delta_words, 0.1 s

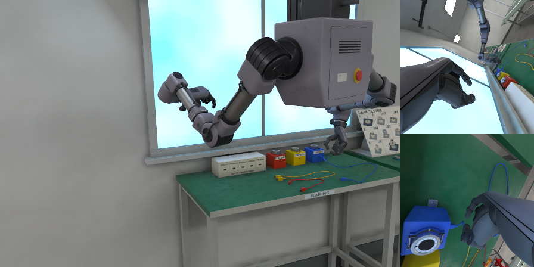R 639 491 1754, -77 61 -20, 64 70 -31, 5, tips 16 32 108, 22 61 110, 5 44 74, -11 40 66, -27 37 59. L 32 217 1576, 39 69 61, -83 55 -8, 11, tips 15 -28 125, 22 -65 126, 5 -43 74, -11 -40 66, -27 -37 60. Base. Camera 555, -1 21 98, 100 4 0

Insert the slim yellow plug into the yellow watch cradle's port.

R right 1 up 1 near 1 tipaway 0 open 1t500501500i500500500m500500500r500500499l500500500 L right 0 close 1t501500499i500500500m500500500r500500499l500500500 B500500500
